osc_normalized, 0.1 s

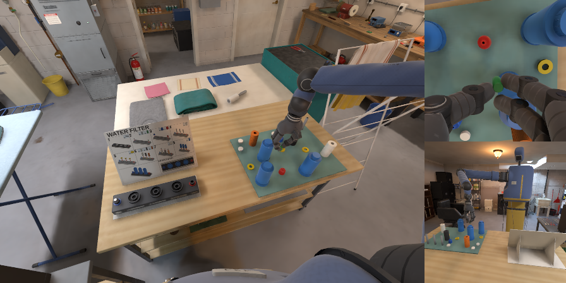R 666 -464 189, 1 0 -100, 6 100 0, 2, tips 0 -12 177, 15 16 179, -15 9 177. Head -9 48. Camera 134 -22 881, 66 -10 -74, -16 -99 0

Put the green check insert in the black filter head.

[-0.011, 0.142, 0.023, -0.003, -0.005, 0.010, 1.00, 0.000, 0.000, 0.000, 0.000, 0.000, 0.000, 0.000, 0.000, 0.000, 0.000, 0.000]
